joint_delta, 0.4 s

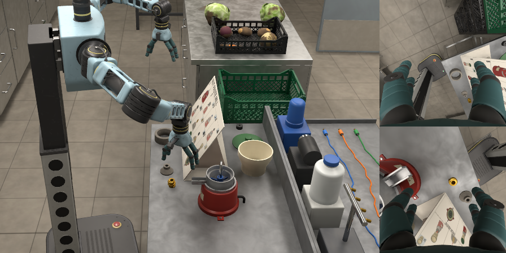R joints 83 71 -118 119 -112 61 96, 370 -280 149, 0 -1 -100, -75 66 -1, 108, tips 18 -62 131, 19 62 131, -19 62 131, -19 -62 131. L joints 101 72 -103 121 -89 86 13, 420 294 320, 0 0 -100, 81 -58 0, 112, tips 19 66 131, 19 -66 131, -19 -66 131, -19 66 131. Torso joints 843. Base. Camera -1 -1744 1292, 22 81 -55, 97 -25 2

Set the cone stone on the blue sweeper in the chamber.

R387308486458374461622501t500500500i500501500m500500500r500500500 L500501500501500500500500 B500500500
